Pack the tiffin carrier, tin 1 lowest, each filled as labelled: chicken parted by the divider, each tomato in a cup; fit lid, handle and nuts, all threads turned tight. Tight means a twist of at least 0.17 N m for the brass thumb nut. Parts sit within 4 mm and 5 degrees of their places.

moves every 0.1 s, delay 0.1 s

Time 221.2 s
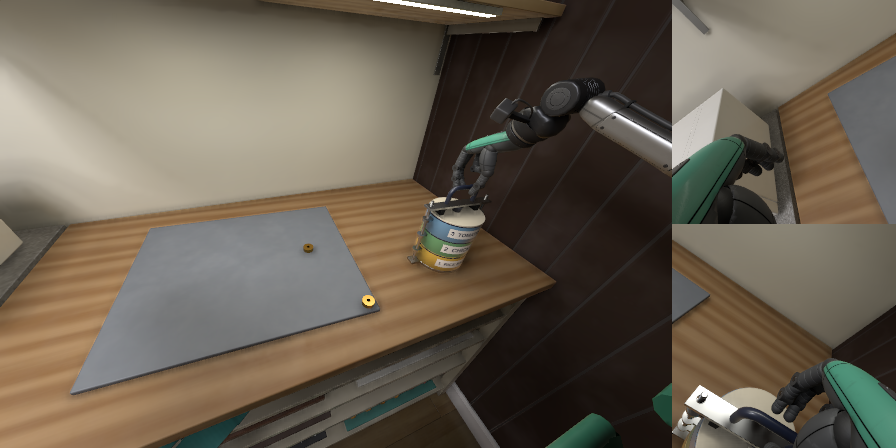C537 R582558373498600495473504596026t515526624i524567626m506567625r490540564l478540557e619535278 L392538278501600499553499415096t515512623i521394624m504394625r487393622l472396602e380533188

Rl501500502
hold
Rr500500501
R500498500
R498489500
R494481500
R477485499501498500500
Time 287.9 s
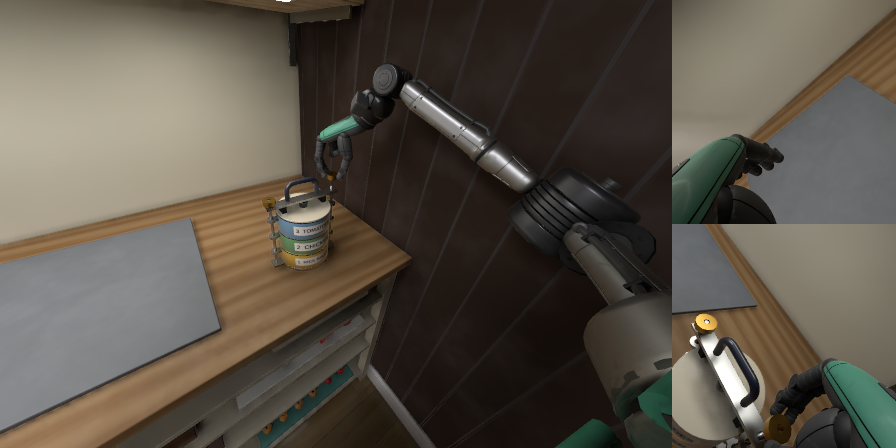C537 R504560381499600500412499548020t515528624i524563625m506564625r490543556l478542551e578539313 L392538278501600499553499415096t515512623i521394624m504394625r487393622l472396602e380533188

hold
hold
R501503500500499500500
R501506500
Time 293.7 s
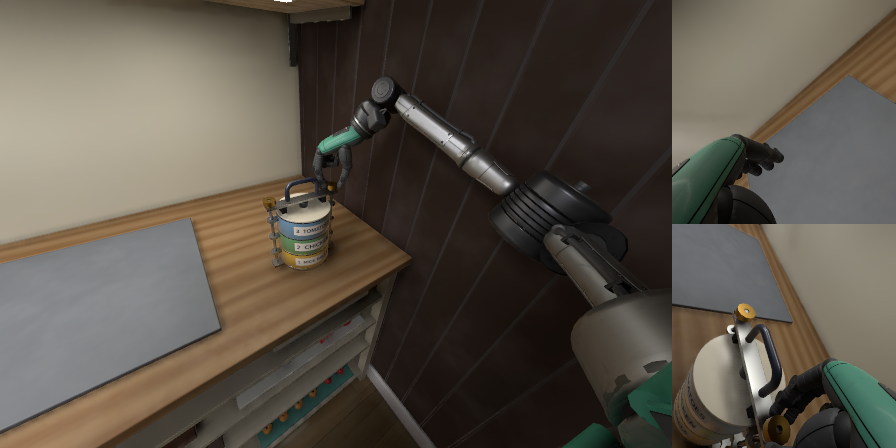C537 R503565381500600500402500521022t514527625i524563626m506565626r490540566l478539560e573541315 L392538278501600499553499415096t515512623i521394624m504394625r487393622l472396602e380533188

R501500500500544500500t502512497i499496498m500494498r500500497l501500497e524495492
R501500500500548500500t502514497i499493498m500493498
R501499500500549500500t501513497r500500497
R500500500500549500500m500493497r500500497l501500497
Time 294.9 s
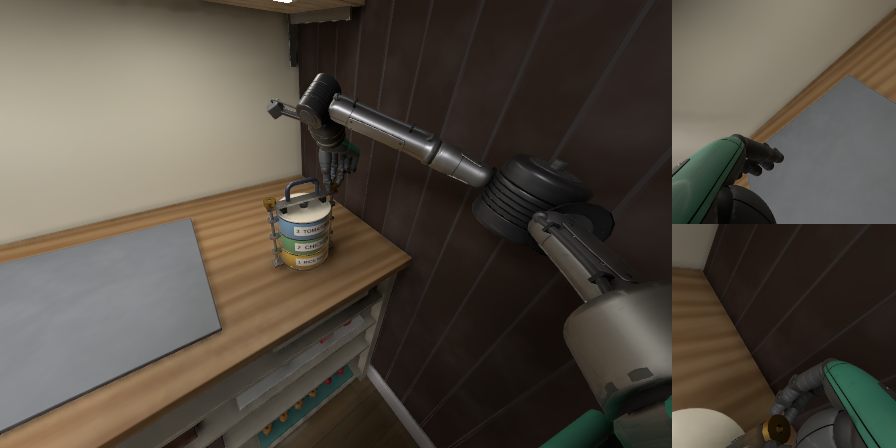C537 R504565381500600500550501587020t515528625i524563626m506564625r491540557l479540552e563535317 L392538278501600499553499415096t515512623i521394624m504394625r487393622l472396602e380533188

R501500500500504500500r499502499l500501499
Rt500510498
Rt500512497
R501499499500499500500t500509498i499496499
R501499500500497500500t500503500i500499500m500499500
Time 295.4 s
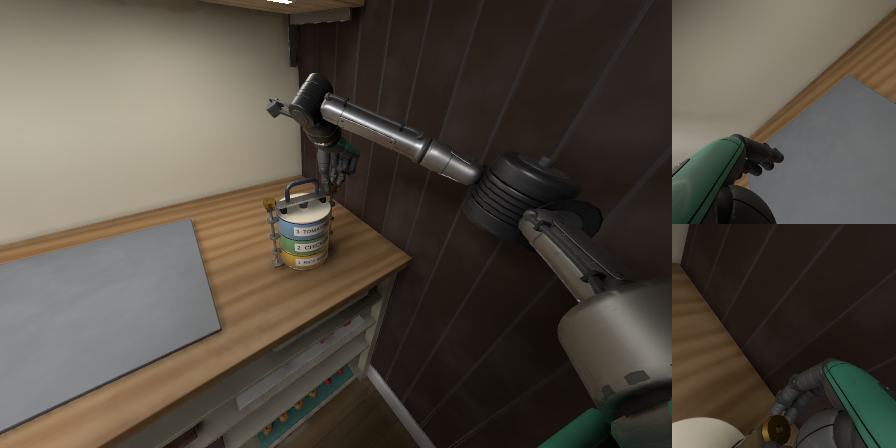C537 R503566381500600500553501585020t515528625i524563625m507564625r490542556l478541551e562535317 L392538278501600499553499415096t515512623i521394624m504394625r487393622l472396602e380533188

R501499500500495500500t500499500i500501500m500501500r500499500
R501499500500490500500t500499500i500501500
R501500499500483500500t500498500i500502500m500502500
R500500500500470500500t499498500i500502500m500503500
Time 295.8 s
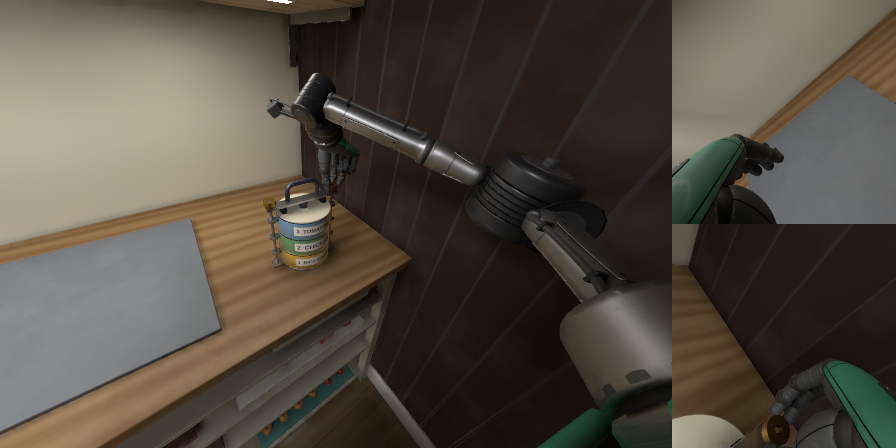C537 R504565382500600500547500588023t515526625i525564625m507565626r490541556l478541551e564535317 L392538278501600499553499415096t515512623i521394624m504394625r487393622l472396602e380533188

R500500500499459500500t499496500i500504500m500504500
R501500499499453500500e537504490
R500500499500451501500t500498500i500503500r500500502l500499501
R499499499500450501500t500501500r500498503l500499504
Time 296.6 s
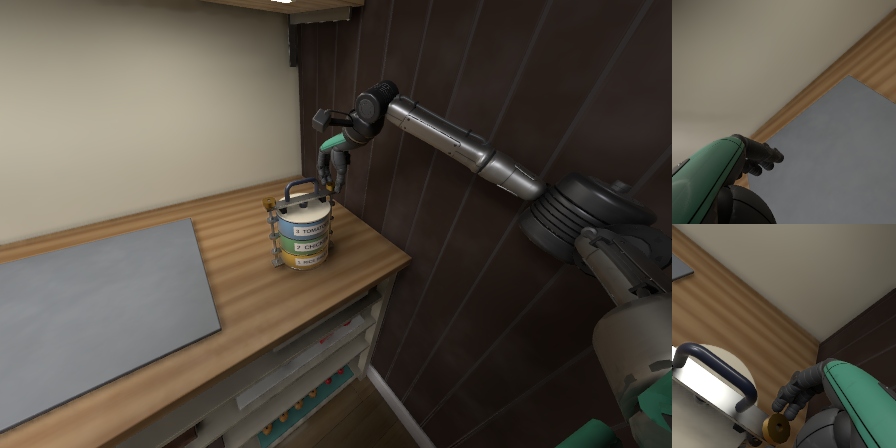C537 R504565382501600500438501578031t515523625i524569626m507569626r490540562l478540555e582540312 L392538278501600499553499415096t515512623i521394624m504394625r487393622l472396602e380533188

R499500500500452501500r500500502l500500502e480500507
R499500500500458500500r500500502
R500498500501466500500r500500502l500500501
R500500499500480500500
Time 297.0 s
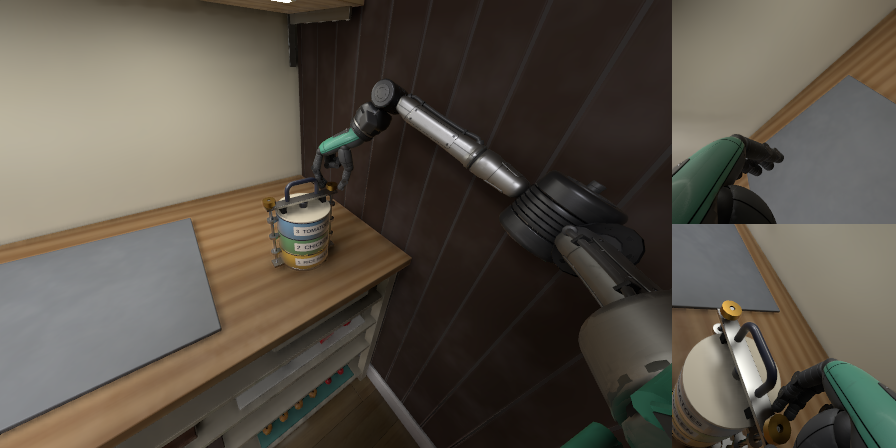C537 R503565381500600499402500520030t515524624i524569626m507569626r490539564l479539559e572540315 L392538278501600499553499415096t515512623i521394624m504394625r487393622l472396602e380533188

R500500499500492500500r500501501
hold
hold
hold
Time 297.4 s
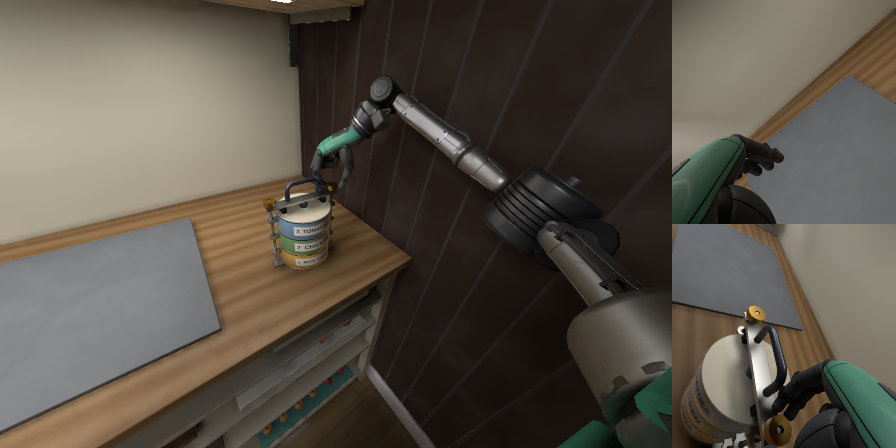C537 R503565381500600499400500508030t515524624i524569626m507569626r490540566l479539559e570540316 L392538278501600499553499415096t515512623i521394624m504394625r487393622l472396602e380533188

R500499500500502500500t500504500i500495500m500494500
R500499500500505500500
R501500500500511500500i500494500m500494500
R501500500500518500500t500499500i500494500
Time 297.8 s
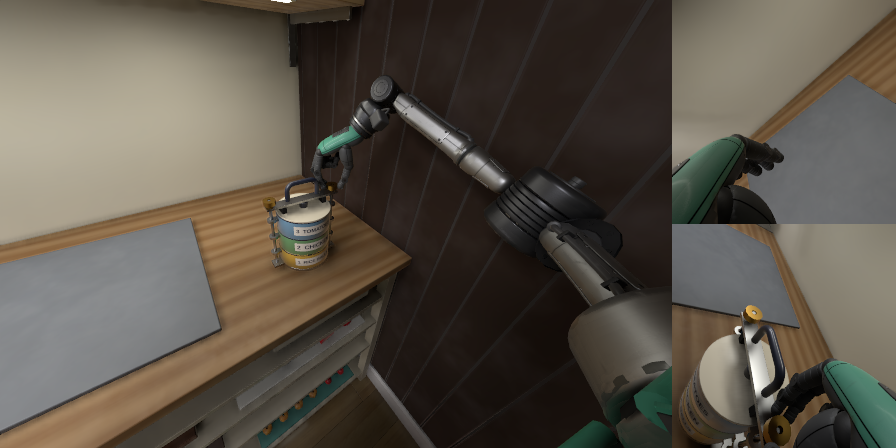C537 R503565381500600499401500512024t515526624i524565626m507565626r490540566l479539559e571540316 L392538278501600499553499415096t515512623i521394624m504394625r487393622l472396602e380533188

R501500500500530500500i500494500m500499499
R501500500500541500500t501504499i500498499m499497498
R501500500501547500500t501509498i499497498m499495498r500500498l500500498e523495492
R502500500501548500500t501513498i499496498m499493498r500500497l501500497
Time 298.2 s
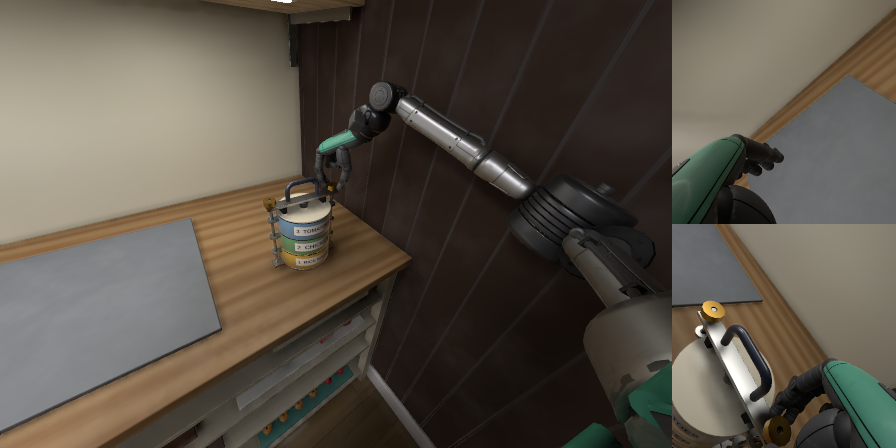C537 R503565382500600500420501560022t515527624i524563626m506564625r490540565l479539559e581540313 L392538278501600499553499415096t515512623i521394624m504394625r487393622l472396602e380533188

R501500500501548500500t501511498i499494498
R501500501500549500500t500509498r500500497l501501497
R501500501500549500500m500493497r500500497
R501500501500549500500l500500498e476491508
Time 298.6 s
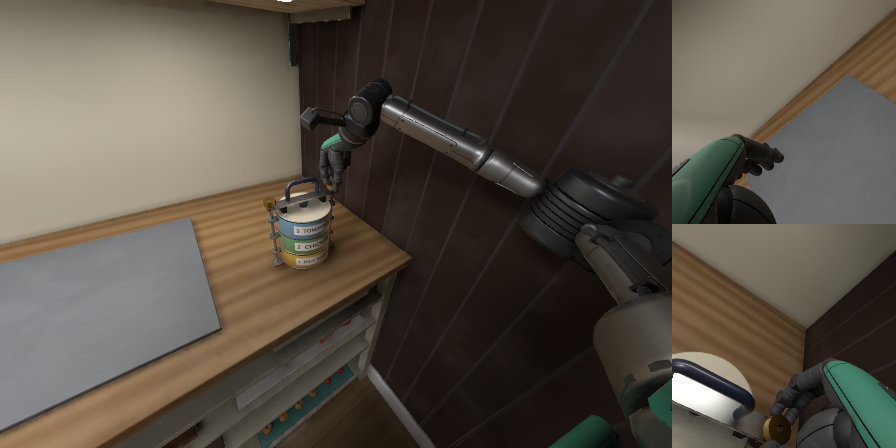C537 R504565382500600500474500597021t515528624i524563625m506564626r490540561l479540555e579537313 L393538278501600499553499415096t515512623i521394624m504394625r487393622l472396602e380533188

R502500500500549500500r500500497l500500498
R502500500500547500500
R502500500501541500500m500494498r500501497l500501498
R501499499501533500500t499509498i499495499l500501498
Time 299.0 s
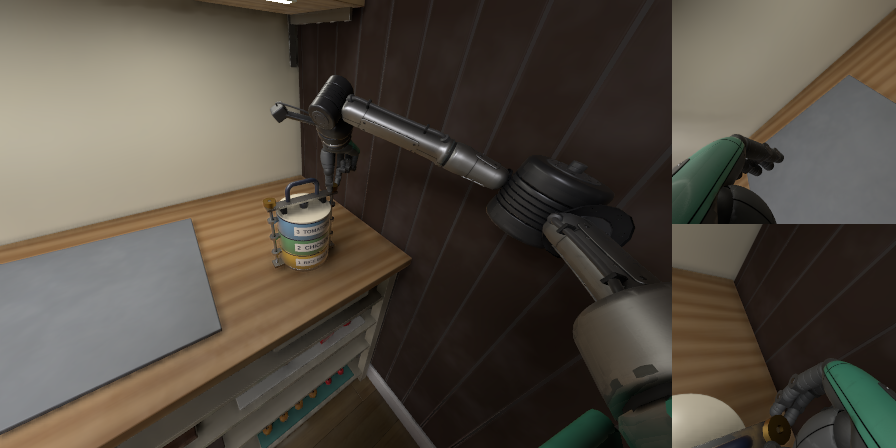C537 R504565382500600499536501593021t516527624i524562625m506563625r490540558l479540553e567536316 L392539278501600499553499415096t515512623i521394624m504394625r487393622l472396602e380533188

R501499499500520500500t499510497
Rr499501499
Rl500501499
hold
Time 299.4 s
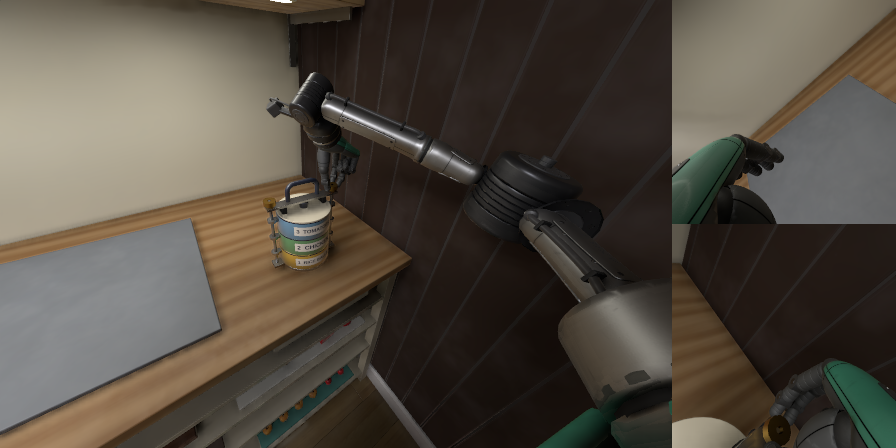C537 R503565381500600499553501585021t515527624i524562625m507563625r490541557l479541552e562535317 L392538278501600499553499415096t515512623i521394624m504394625r487393622l472396602e380533188

Rr500501499
Rt500505499i499497499m500497499
R502500499500497500500t500500501i500499500m500499500r500499500l500499500
R502500499500492500500t500499500i500501500m500501500r500499501
R501500499500486500500t500499500i500502500m500502500e514498498
R500500499499476500500t499498499i500503500m500503500
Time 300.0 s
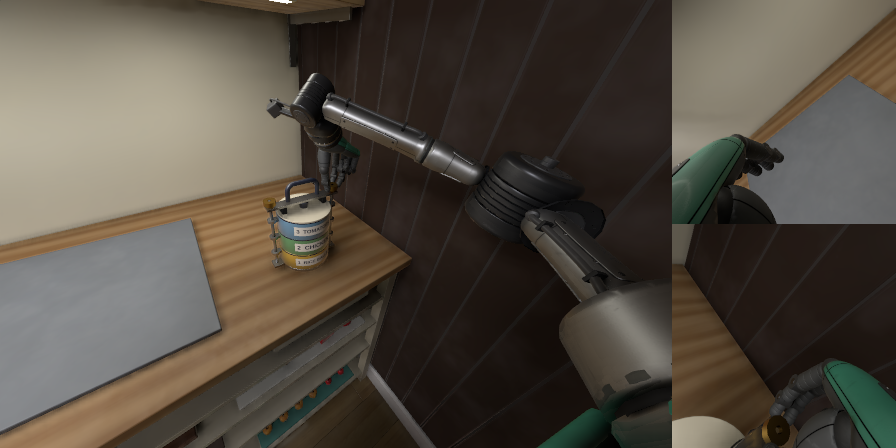C537 R504565382500600500548500588023t516525625i525563626m507564626r490541557l478541551e565535317 L392538278501600499553499415096t515512623i521394624m504394625r487393622l472396602e380533188

R500500500499464500500t499497500i500503500m500503500
R500500500500454500500t499498500
R500500499500451501500t500501500
R500499499500450501500i500503500m500503500r500500502l501500501e529505491
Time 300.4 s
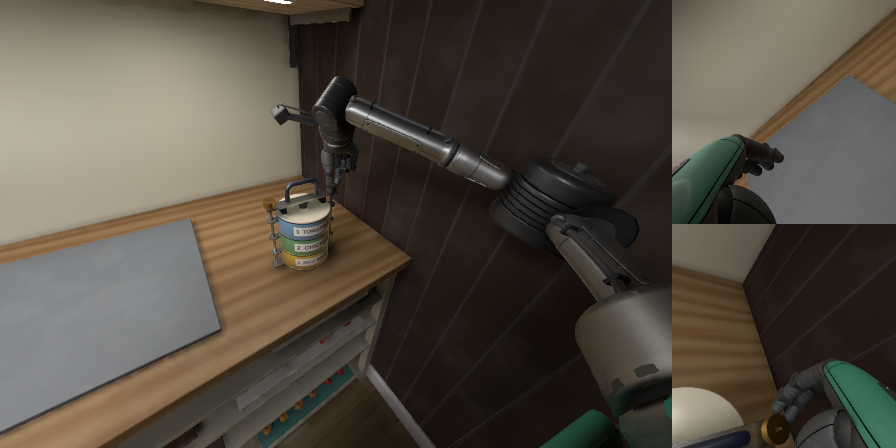C537 R504566382501600499509501600029t515523624i525567626m507567626r490541557l478541551e573536315 L392538278501600499553499415096t515512623i521394624m504394625r487393622l472396602e380533188

R499499499500450501500t500501500i499503500r500499506l501499505
R499498500500450501500l501499504
R499499500500450501500r500500503l500499503
R499499500500450501500r500500502l500500502
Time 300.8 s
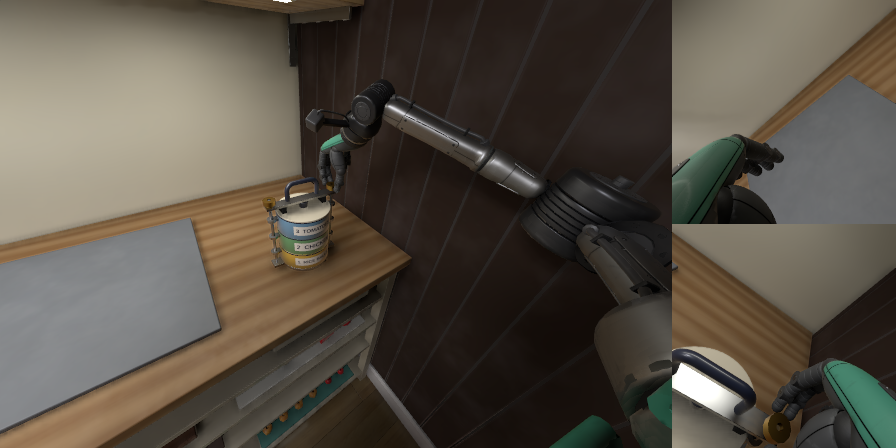C537 R504565382501600499445501583030t515524624i524569626m507570626r490540562l479540555e582538312 L392538278501600499553499415096t515512623i521394624m504394625r487393622l472396602e380533188

R499499500500451501500r500500502
R499499500500455501500l500500502
R500499500500461501500r500500502l500500502
R500500499500473501500r500500502e480495506
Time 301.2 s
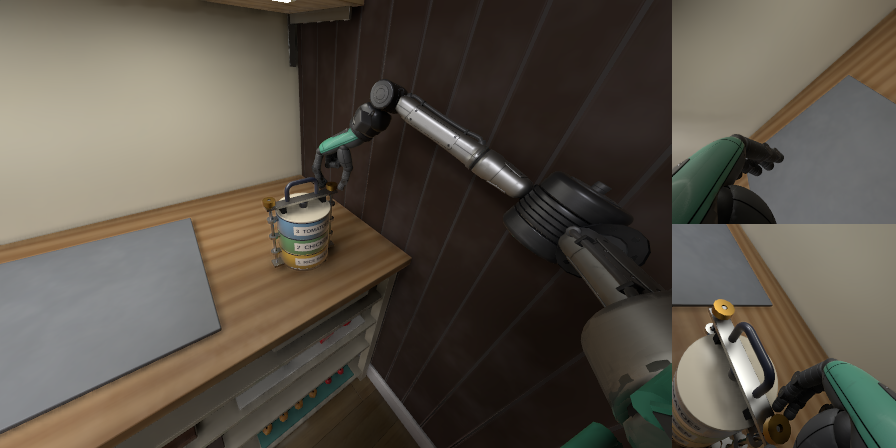C537 R503565382500600500405501532031t515524624i524570626m507570626r490540564l478540557e576540314 L392538278501600499553499415096t515512623i521394624m504394625r487393622l472396602e380533188

R500499499500486501500
Rl501500501
hold
R500500500
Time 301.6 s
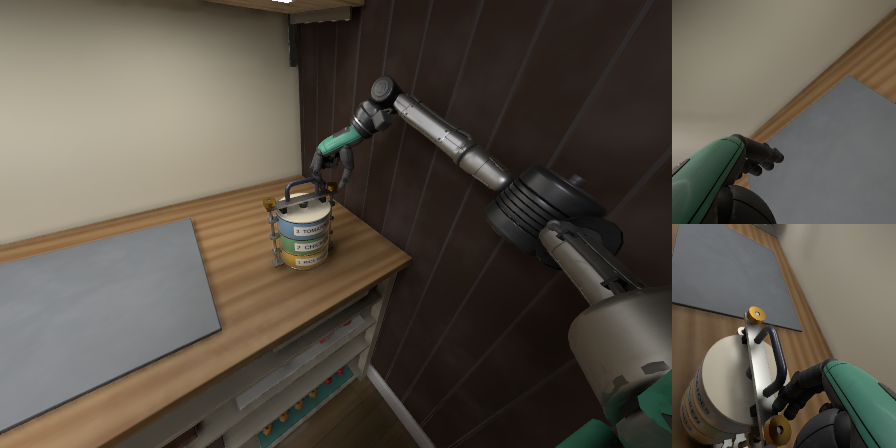C537 R503565381499600499400499507031t515524624i524570626m507570626r490540566l479540559e571539316 L392538278501600499553499415096t515512623i521394624m504394625r487393622l472396602e380533188

Rl500499501
hold
R500500500
R500500500
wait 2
R500500500500502499500t500504500i500494500m499494500
R500500500500505499500
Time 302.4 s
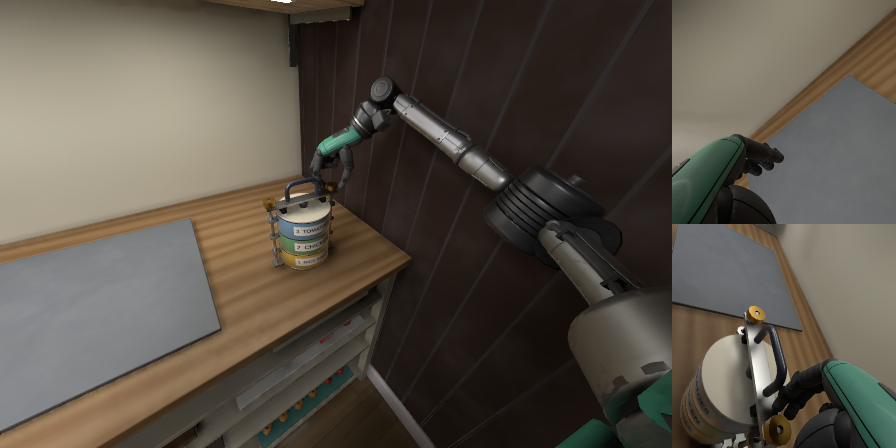C537 R503566381499600499400500508029t515525624i524569626m507569626r490540566l479539560e570539316 L392538278501600499553499415096t515512623i521394624m504394625r487393622l472396602e380533188

R500500500501511500500t500504500i500494499m500494499
R500500500501518500500t500501500i500493499m500494499
R501500500500530500500t499500500i500498500m500499500
R501499500500541500500t500505499i500498499m500498499r500500499l500500499
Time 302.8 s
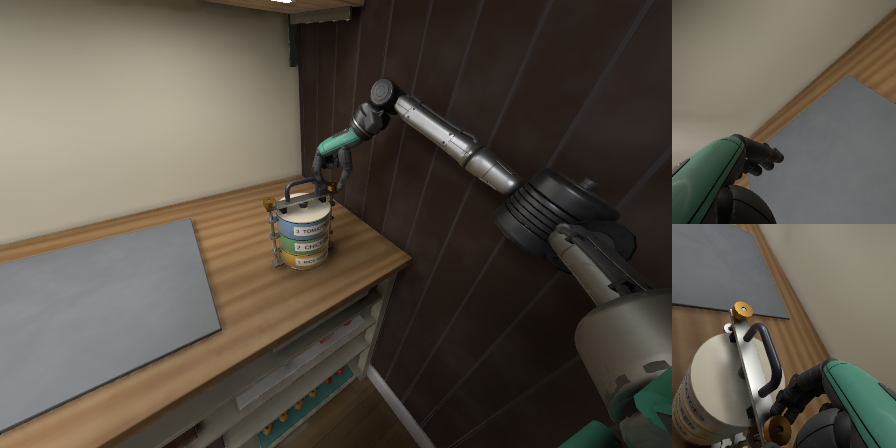C537 R503566382500600500405500532023t515526624i524563626m506564626r490540566l479539560e576540314 L392538278501600499553499415096t515512623i521394624m504394625r487393622l472396602e380533188

R502500500500547501500t501510498i499497499m500496498r500500497l501500497
R501499500500548501500t502512497i499494498m500494497
R501499500500549501500r500500497l501501497e505491498
R500500500500549500500i499492498m499493498r500500497l501501497
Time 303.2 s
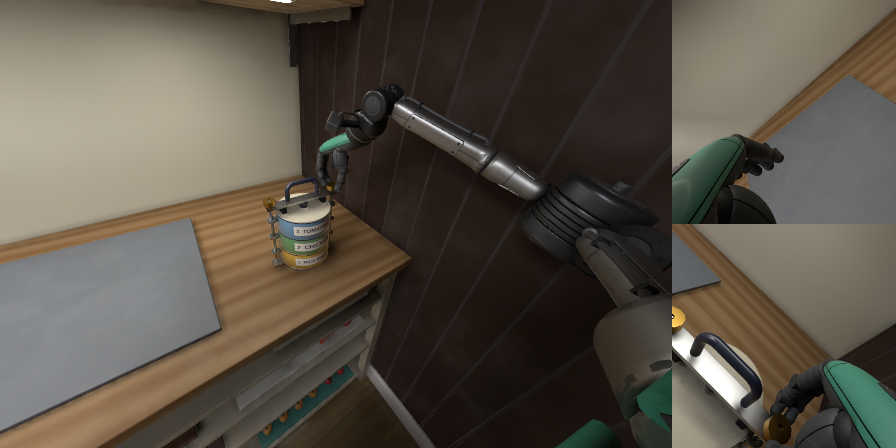C537 R503565382500600500437500578021t515529624i524564625m506564625r490540564l479539557e582539312 L392538278501600499553499415096t515512623i521394624m504394625r487393622l472396602e380533188

R500499500500549500500r500500497
R500499500500549500500r500500497l500500498
R501499500500548500500m500494498r500500497l500500498
R501499500500547500500e465492509
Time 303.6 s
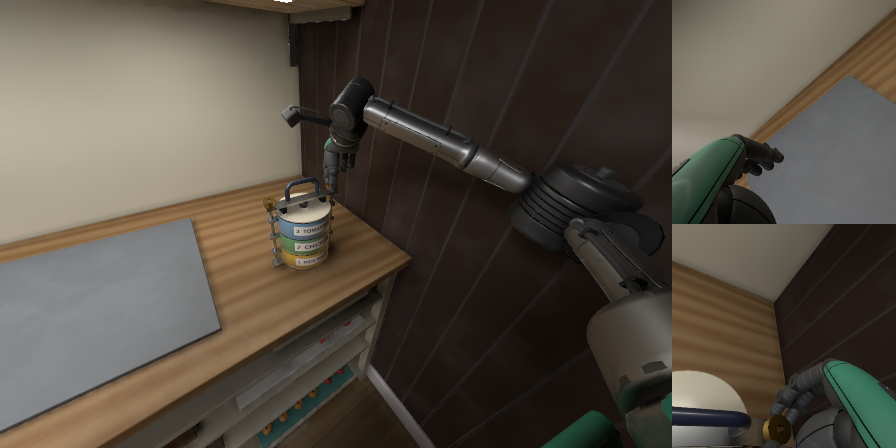C537 R503565382499600499507501600020t516528624i525563625m506563625r490540560l479540554e574536315 L392538278501600499553499415096t515512623i521394624m504394625r487393622l472396602e380533188

R501499500500542499500i498494498r500501497l500501498
R500499499501534499500
R500499499500520500500
Rt501511497m500495498r499501499l500501499
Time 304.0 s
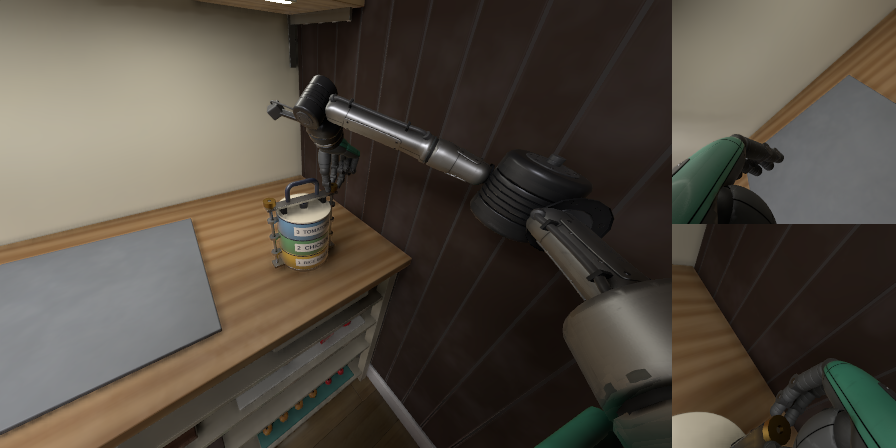C537 R503566382500600500550500586020t516528624i524563625m506563625r490541557l479541552e564534317 L392539278501600499553499415096t515512623i521394624m504394625r487393622l472396602e380533188

R501499499500501500500
hold
Rr500502499
R501499500500499500500t500506499i499497499m500498499r500501500
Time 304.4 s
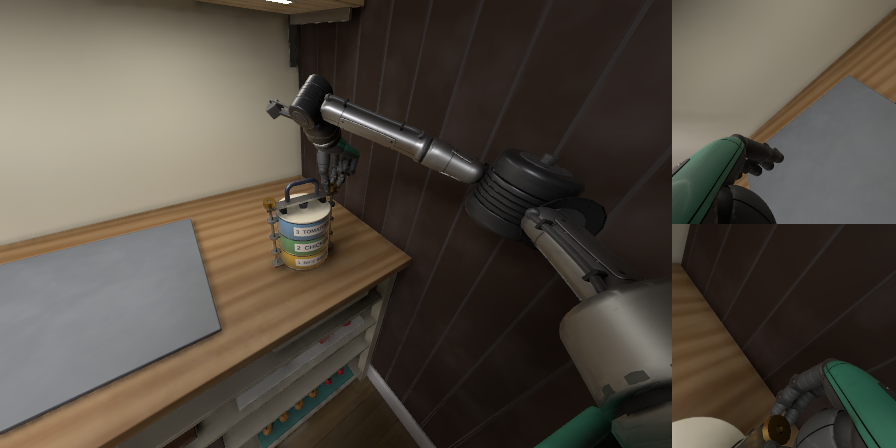C537 R503566381500600500553500585020t516528624i524563625m506563625r490541556l478541551e562534317 L392538278501600499553499415096t515512623i521394624m504394625r487393622l472396602e380533188

R501499500500497500500t499500500i500499500m500499500r500499500
R501499500500493500500t500499500i500501500m500501500
R500500499500487500500t500499500i500502500m500502500r500499500
R500500499500477500500t500498500i500502500m500503500
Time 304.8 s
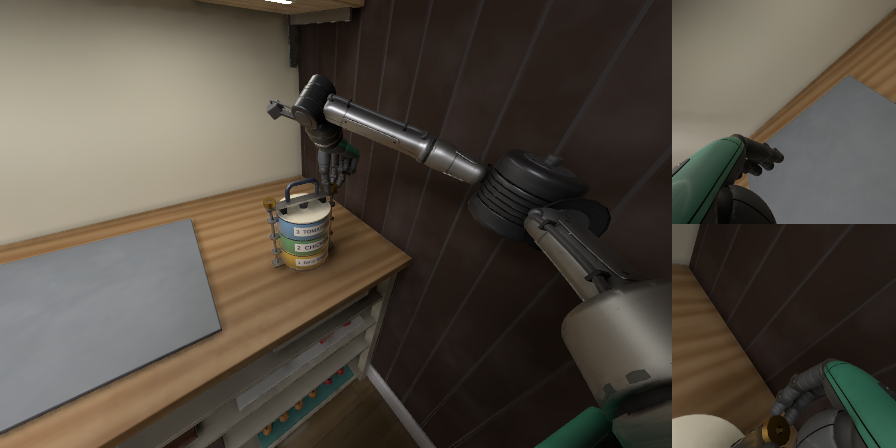C537 R504566382500600500547500588023t516526624i524564626m506564626r490541556l478542551e563535317 L392538278501600499553499415096t515512623i521394624m504394625r487393622l472396602e380533188

R500500500499465500500t499497500i500503500m500503500e530501494
R500500500499456500500m500503500
R500499500500452500500t499500500i500503500m500503500r500499502l500498504
R500499500500451501500r500499506l500499503
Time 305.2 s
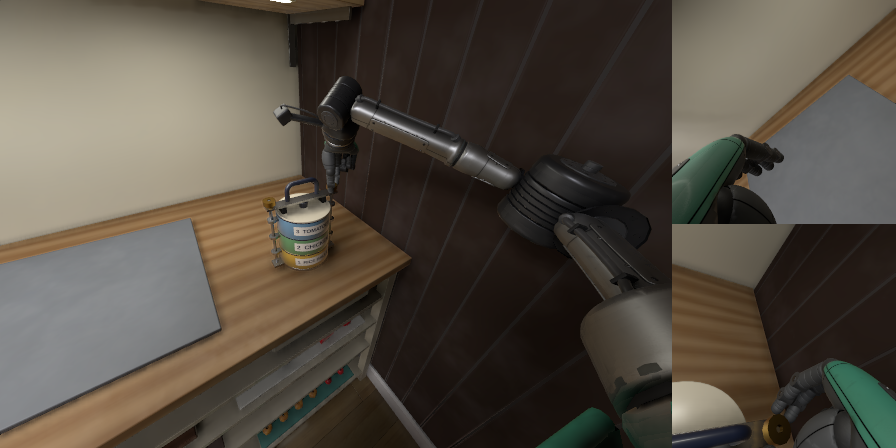C537 R503566382501600499500501600029t516523624i524567626m506567626r490541557l478541551e573535315 L392538278501600499553499415096t515512623i521394624m504394625r487393622l472396602e380533188

R500499500500451501500l501497504
R500500500500451501500l501499505
R500500500500451501500r500500502e505503498
R500500500500451501500r500500502
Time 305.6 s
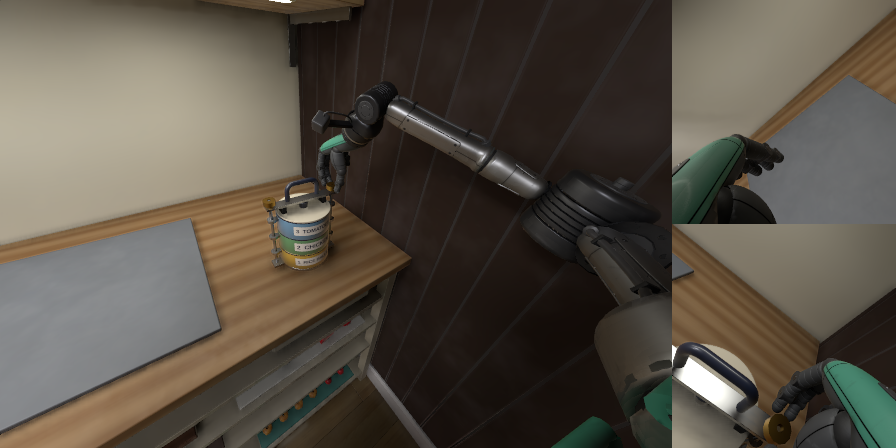C537 R503565382501600500438500578029t515525624i524569626m506569626r490540562l479539557e582538312 L392538278501600499553499415096t515512623i521394624m504394625r487393622l472396602e380533188

R500499500500451501500r500500502
R499499500500454500500r500500502l500500501
R499500500500461500500r500500502
R499500499500473500500
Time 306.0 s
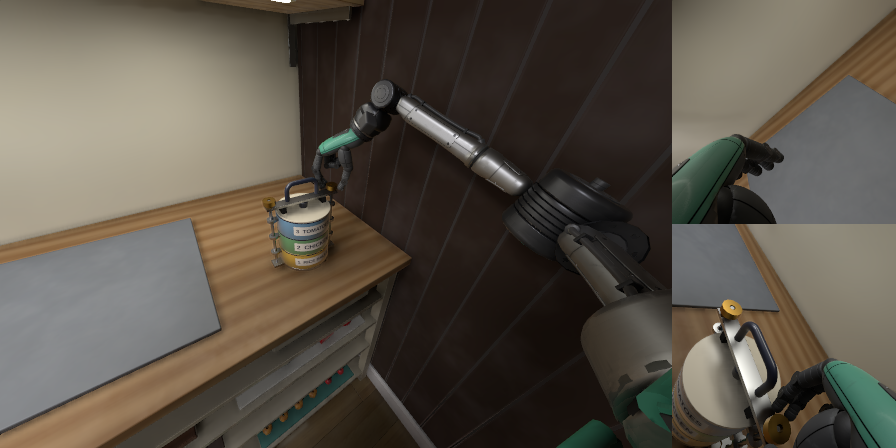C537 R503566382500600500403500525029t515525624i524569626m506569626r490540565l479539559e577540314 L392538278501600499553499415096t515512623i521394624m504394625r487393622l472396602e380533188

R500500499500487500500
R501499499500496500500
R501499500
hold
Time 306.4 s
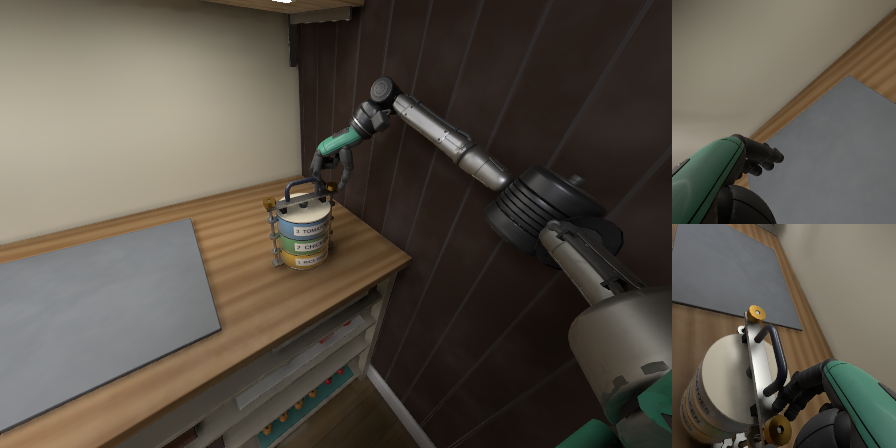C537 R503566381499600500400499507030t515525624i524569626m506569626r490540566l478539559e571539316 L392538278501600499553499415096t515512623i521394624m504394625r487393622l472396602e380533188

Rt500503500i500496500m500496500
R500500500500502500500t500505500i500494500m500494500
R500500500500505500500i500494500
R500500500500511500500t499500500i500494500m500494500
R500500500500518500500t500502499i500498499m500499499
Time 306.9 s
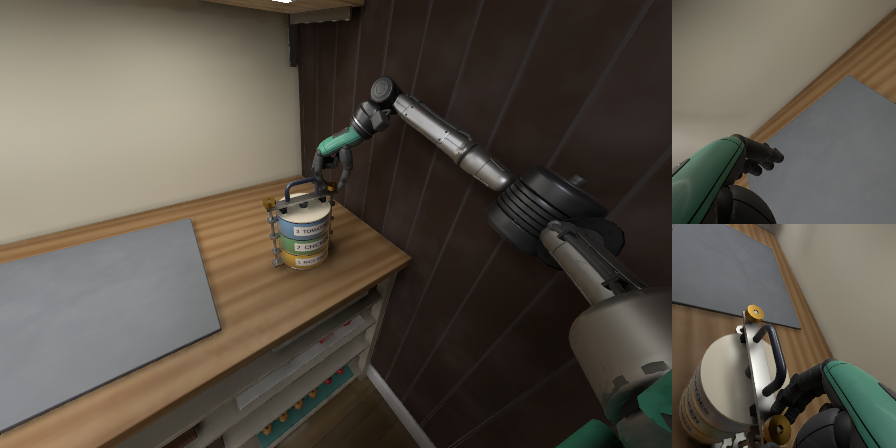C537 R503566381499600500401499512023t515526625i524564626m506564626r490540566l478539559e572540315 L392538278501600499553499415096t515512623i521394624m504394625r487393622l472396602e380533188

R500500500500530500500t501507498i499497499m500497498r500501499
R501500500500541500500t502512497i499497498m500496497r500500497l501500498e527496491
R501500500500547500500t502514497i499495499m500494498
R501499500500548500500r500500497l501501497
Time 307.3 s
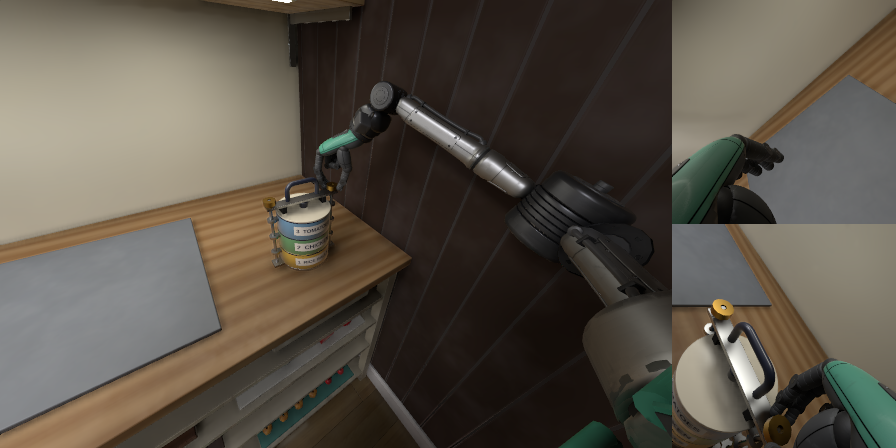C537 R503565382500600500416500553021t515527624i524563625m506563625r490540564l479539559e581539312 L392538278501600499553499415096t515512623i521394624m504394625r487393622l472396602e380533188

R500499500500549500500t501511497i499494498r500500497
R500500500501549500500i499493498r500500497l501500497
R500500501501549500500r500500497l500500498
R501499501500548500500e477491508
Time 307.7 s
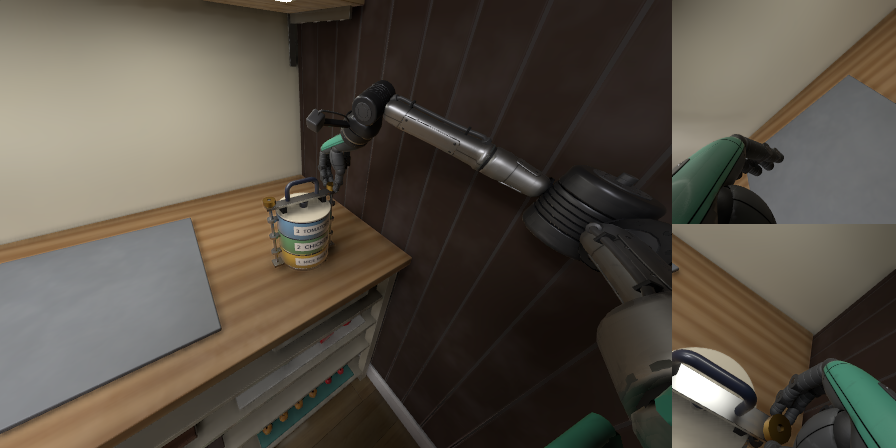C537 R504565382500600500466500594020t515528624i524563625m506563625r490540561l479539555e580536313 L392538278501600499553499415096t515512623i521394624m504394625r487393622l472396602e380533188

R501499500500548500500r500501497l500500498
R501499500500548500500
R500499500500542500500t501512497l500501498
R500499500500533500500
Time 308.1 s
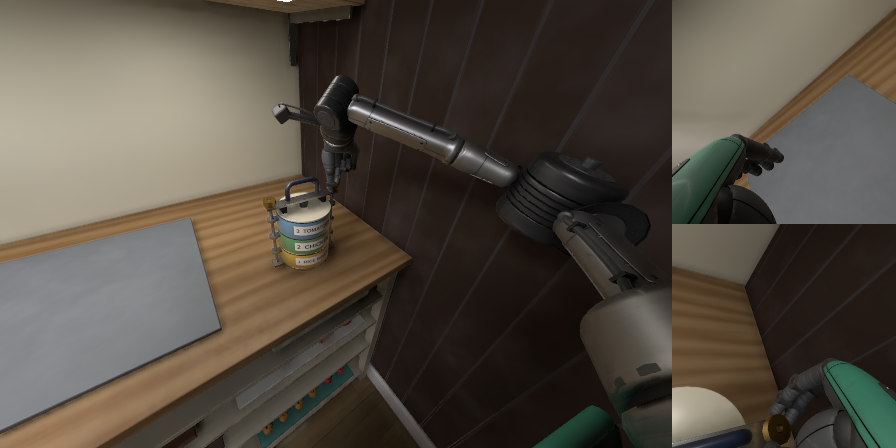C537 R504565381500600499531501595021t515527624i524563625m506563625r490541558l479540553e567534316 L393538278501600499553499415096t515512623i521394624m504394625r487393622l472396602e380533188

R501499500500520500500i499495498r499501499l500501499
hold
hold
Rr500501499l500501499
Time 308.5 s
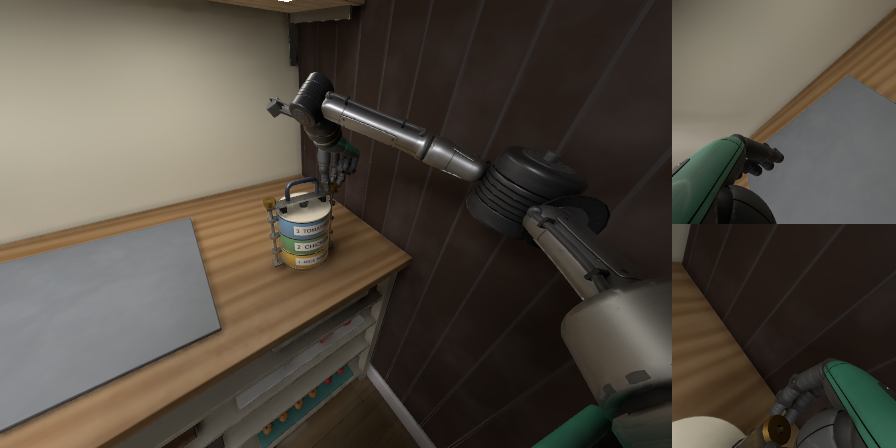C537 R504565381499600499553501585021t515527624i524563625m506563625r490541557l478541552e562534317 L393538278501600499553499415096t515512623i521394624m504394625r487393622l472396602e380533188

hold
R501499500500499500500t501506499i499497499m500498499
R501499500500497500500t500501500i500500501m500499500r500499501l500499501
R501500500500492500500t500499500i500501500m500501500e508497499
R500500500500487500500t500499500i500502500m500502500
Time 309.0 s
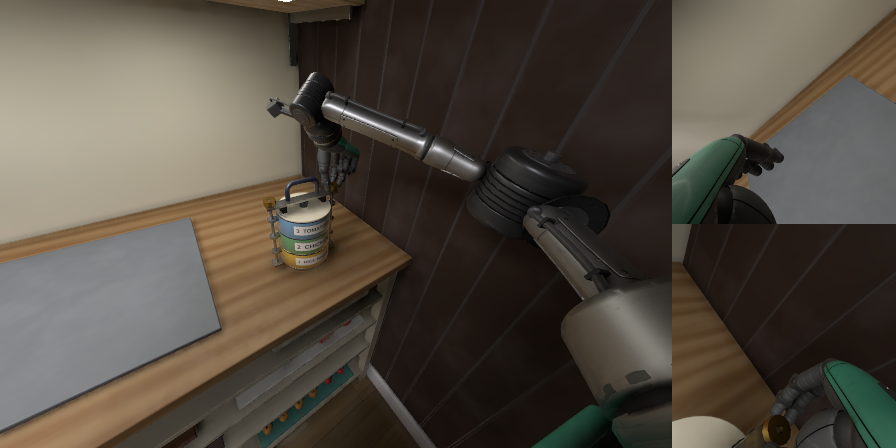C537 R504565381500600499551501586022t515526624i524563626m506563626r490541557l478541552e564533317 L393538278501600499553499415096t515512623i521394624m504394625r487393622l472396602e380533188

R500500500500477500500t500498500i500502500m500503500
R500500500500465500500t499498500i500503500m500504500
R501500500500455500500i500503500
R500500499500452500500t499500500i500503500m500504500r500500503l500500502e534505490
